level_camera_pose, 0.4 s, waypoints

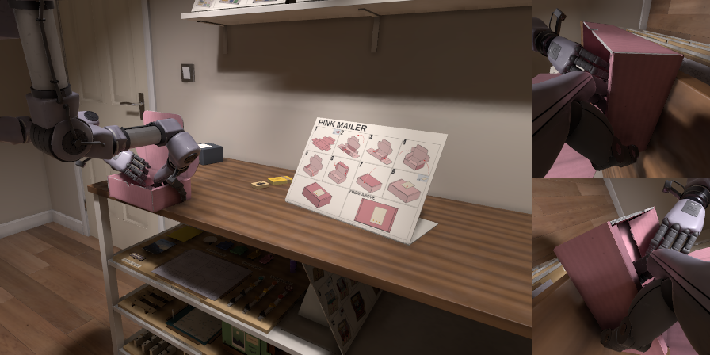R -292 396 1094, 17 89 42, -91 -2 41, 58, tips 15 10 124, 24 83 125, 5 83 125, -14 83 122, -36 84 109. L -448 375 1212, 46 70 55, -75 -3 67, 46, tips 15 -19 124, 24 -88 126, 5 -73 126, -13 -70 121, -34 -76 110. Base. Camera 1217, 1 29 96, 100 -2 0
R427599524517589542409498541058t500500500i500500500m500500500r500500500l500500500 L388594553546570555425497567046t500500500i500500500m500500500r500500500l500500500 B500500500

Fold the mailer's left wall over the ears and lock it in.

R427600522518589541409500540058i500500499r500499500 L388595552539576552425493566041t500494500m500498500r500508500l501506500
